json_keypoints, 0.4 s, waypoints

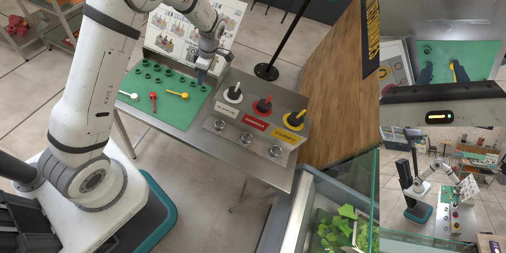R 603 91 129, 0 -1 -100, -91 -41 0, 46. Base. Camera 124 -259 687, 41 32 -85, 72 -69 9
{"arm": {"points": [603.4, 92.1, 249.4, 633.4, 104.7, 129.3, 573.4, 77.5, 129.5]}, "base": [0.0, 0.0, 0.000]}

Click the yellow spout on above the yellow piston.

{"arm": {"points": [543.7, 129.0, 176.2, 564.7, 154.4, 56.2, 523.3, 103.1, 56.2]}}
